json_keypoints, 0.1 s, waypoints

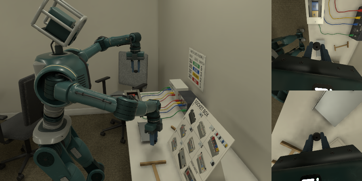R 479 -107 45, 1 1 -100, 60 80 1, 25. L 429 287 335, 0 0 -100, 97 -24 0, 26. Base. Camera 301 -1185 728, 8 94 -34, 100 -9 -3
{"right": {"points": [478.5, -107.3, 164.9, 465.8, -124.7, 44.7, 493.1, -88.7, 45.1]}, "left": {"points": [429.8, 287.7, 455.2, 451.6, 281.9, 335.1, 406.9, 292.7, 335.3]}, "base": [0.0, 0.0, 0.000]}

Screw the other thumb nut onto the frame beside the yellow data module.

{"right": {"points": [464.0, -94.4, 231.9, 461.9, -113.2, 111.8, 466.6, -74.6, 112.0]}, "left": {"points": [429.7, 286.9, 455.3, 448.4, 281.9, 335.2, 409.8, 291.2, 335.4]}, "base": [-0.4, -0.3, 0.000]}
